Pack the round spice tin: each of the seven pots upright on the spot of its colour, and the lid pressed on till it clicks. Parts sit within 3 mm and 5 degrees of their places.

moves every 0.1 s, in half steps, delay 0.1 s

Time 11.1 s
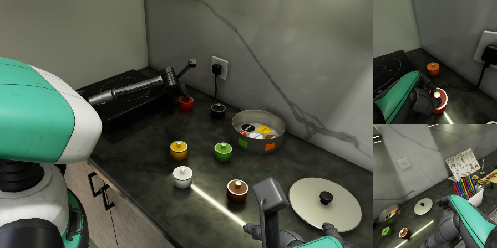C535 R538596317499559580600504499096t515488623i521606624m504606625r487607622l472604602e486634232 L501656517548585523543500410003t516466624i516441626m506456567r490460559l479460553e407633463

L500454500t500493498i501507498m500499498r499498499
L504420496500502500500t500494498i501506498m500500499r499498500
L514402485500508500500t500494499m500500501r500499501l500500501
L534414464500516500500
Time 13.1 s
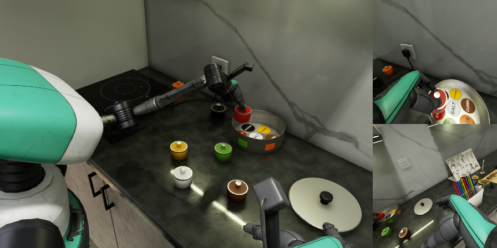C535 R538596317499559580600504499096t515488623i521606624m504606625r487607622l472604602e486634232 L550637469552585496493500400003t516467625i516441626m506456565r490458558l478459552e447636451

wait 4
L499498499
hold
hold
hold
L497516497t502492498e490502505
L496538493
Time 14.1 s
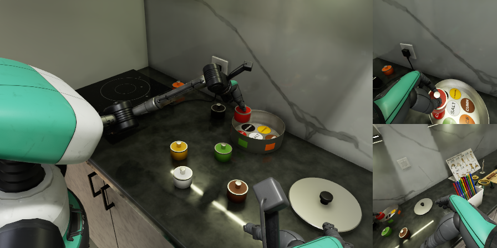C535 R538596317498559580600504499096t515488623i521606624m504606625r487607622l472604602e486634232 L550637469553585496493500400003t516467625i516441626m506456565r490458558l478459552e447636451

L497558494
L500566497
L500562500
L499548499
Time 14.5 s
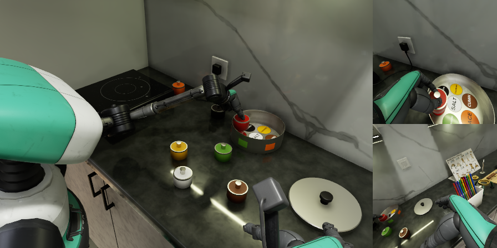C535 R538596317498559580600504499096t515488623i521606624m504606625r487607622l472604602e486634232 L550648468553585496493499400003t517467625i516441626m506456565r490458558l478459552e443641451

L499526499
hold
L500500500
hold
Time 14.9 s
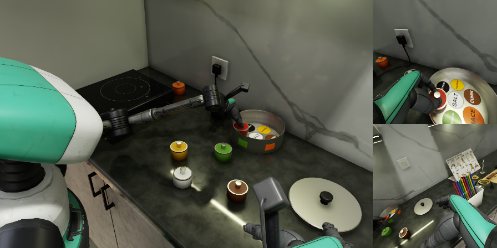C535 R538596317498559580600504499096t515488623i521606624m504606625r487607622l472604602e486634232 L550653468553585496493499400003t517467625i516441626m506456565r490458558l478459552e442643451

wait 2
Lt500496499i500504499
Lt500501500i500501500
Li500499500
Lt500502500i500498500
